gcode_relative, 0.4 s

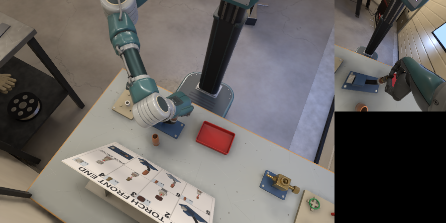R 510 36 153, 0 0 -100, -96 26 0, 2, tips 18 33 106, 18 57 109, 6 45 62, -10 42 56, -22 42 51. Camera 801 180 863, -36 -21 -91, -50 86 -1

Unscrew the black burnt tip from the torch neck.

G91 G1 X0.8 Y-1.7 Z0.8 A-0.6 B0.2 C-45.5 S9.1
M100 (thumb) 0.1 -2.8 -0.1
M100 (index) -0.6 6.3 -0.8
M100 (middle) 0.0 -1.0 6.0
M100 (ring) 0.2 -0.6 4.2
M100 (little) -0.6 -1.2 4.8
